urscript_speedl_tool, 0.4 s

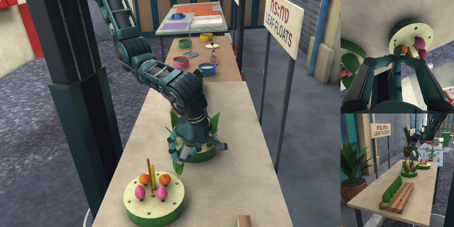R -16 493 593, -39 92 6, -86 -33 -40, 4, tips 0 -14 152, 6 4 152, -9 5 151. Base. Camera 629, -4 50 87, 100 8 0

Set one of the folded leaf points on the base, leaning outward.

speedl(in_tool([0.002, 0.005, 0.005, 0.01, -0.01, 0.03]), a=5)
rq_move(255)
set_thumb([0.000, 0.000, 0.000])
set_index([0.000, 0.000, 0.000])
set_middle([0.000, 0.000, 0.000])
set_base([0.000, 0.000, 0.000])
